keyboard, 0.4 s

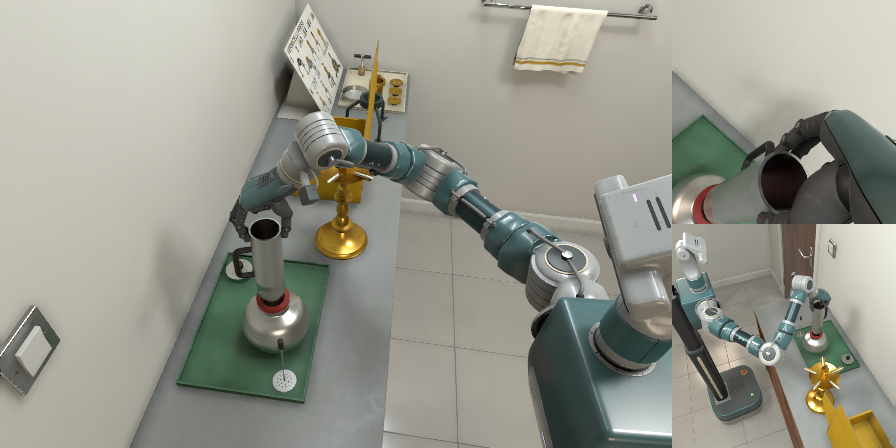R -116 646 619, 0 100 0, -100 0 -3, 52, tips 14 13 124, 24 79 125, 6 80 125, -10 43 56, -22 42 51. Base. Camera 992, 2 71 71, 100 -3 0

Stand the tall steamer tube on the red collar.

> a2 f6 w1 l1 x15
